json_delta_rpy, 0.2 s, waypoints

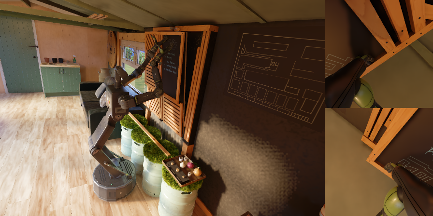R 416 -143 1770, -13 -7 99, 99 -1 13, 96, tips 15 -36 106, 21 130 107, 4 130 108, -13 131 104, -30 123 86. L 475 116 1844, -12 4 99, -99 -2 -12, 96, tips 15 36 106, 21 -130 107, 4 -129 109, -13 -131 104, -31 -125 83. Base. Camera -378 -1590 1761, 47 80 -37, 88 -47 11

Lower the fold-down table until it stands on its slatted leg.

{"right": {"position": {"x": 2.5, "y": -0.1, "z": -0.6}, "rotation": {"roll": 0.0, "pitch": 0.1, "yaw": 0.0}, "thumb": {"thumb_x": 0.5, "thumb_y": 0.0, "thumb_z": -0.1}, "index": {"index_x": 0.0, "index_y": -0.1, "index_z": 0.1}, "middle": {"middle_x": 0.0, "middle_y": 0.2, "middle_z": -0.1}, "ring": {"ring_x": 0.0, "ring_y": 0.0, "ring_z": -0.1}, "little": {"little_x": -0.4, "little_y": 1.0, "little_z": -1.1}}, "left": {"position": {"x": 8.7, "y": -3.3, "z": -1.4}, "rotation": {"roll": -0.3, "pitch": -1.0, "yaw": -0.6}, "thumb": {"thumb_x": 0.1, "thumb_y": -0.1, "thumb_z": 0.6}, "index": {"index_x": 0.1, "index_y": -0.1, "index_z": -0.1}, "middle": {"middle_x": -0.1, "middle_y": -10.0, "middle_z": -6.0}, "ring": {"ring_x": 0.1, "ring_y": 0.0, "ring_z": 0.0}, "little": {"little_x": 0.2, "little_y": 0.7, "little_z": 0.6}}, "base": {"forward": 0.0, "left": -1.0, "turn_left": 0.7}}
